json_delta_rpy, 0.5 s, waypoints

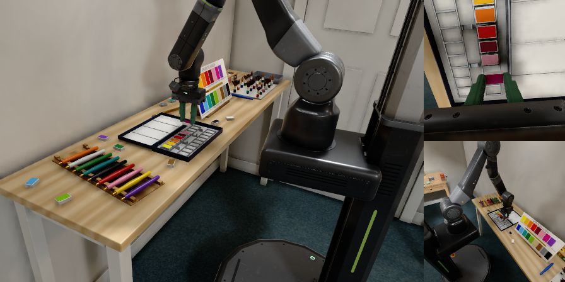R 469 -111 55, 0 0 -100, 99 -13 0, 31. Base. Camera 98 857 497, 24 -86 -45, -95 -31 7

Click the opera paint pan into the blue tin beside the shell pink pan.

{"arm": {"position": {"x": -7.4, "y": -1.0, "z": -12.4}, "rotation": {"roll": 0.0, "pitch": 0.1, "yaw": -0.2}, "grip": 0.01}}
